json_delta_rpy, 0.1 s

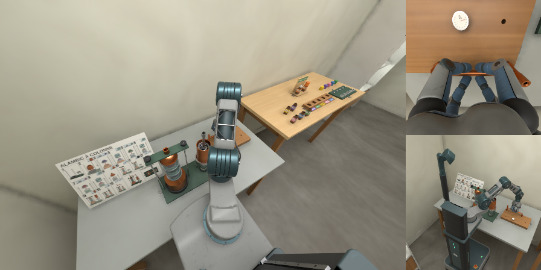R 539 -340 84, 0 0 -100, 71 70 0, 19, tips 0 -19 157, 19 0 157, 0 20 157, -20 0 157. Base. Camera 8 122 837, 57 -34 -75, -51 -86 0

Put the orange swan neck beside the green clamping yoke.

{"arm": {"position": {"x": -0.4, "y": 4.6, "z": 11.1}, "grip": 0.03}}
